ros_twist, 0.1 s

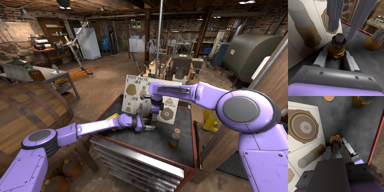R 577 -45 92, 0 0 -100, -98 19 0, 34. L 572 -27 20, 26 -88 -41, -96 -28 0, 51. Base. Camera 139 4 566, 82 4 -58, 5 -100 0

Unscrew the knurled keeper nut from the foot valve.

right_twist: {linear: {x: -0.002, y: -0.006, z: -0.030}, angular: {x: 0.00, y: 0.00, z: -0.18}}
right_gripper: {position: 0.034}
left_twist: {linear: {x: 0.000, y: 0.000, z: 0.000}, angular: {x: 0.00, y: 0.00, z: 0.00}}
left_gripper: {position: 0.042}
cmd_vel: {linear: {x: 0.000, y: 0.000}, angular: {z: 0.00}}
